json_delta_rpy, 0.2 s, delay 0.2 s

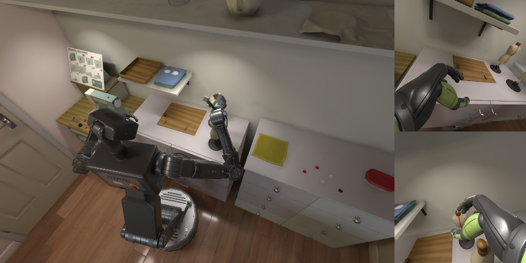R 482 -321 394, 56 58 -59, 80 -56 21, 51, tips 15 14 125, 24 80 126, 6 80 125, -10 40 66, -22 39 60. L 400 220 178, -1 -82 -58, -100 1 0, 48, tips 15 -15 125, 24 -78 125, 7 -78 125, -10 -40 66, -21 -39 60. Base. Camera -300 -462 1147, 58 18 -80, 21 -97 -7

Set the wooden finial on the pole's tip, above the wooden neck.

{"right": {"position": {"x": 0.3, "y": -1.5, "z": -0.5}}, "left": {"position": {"x": 0.3, "y": -0.9, "z": -0.1}}, "base": {"forward": 0.1, "left": 0.1, "turn_left": 0.1}}
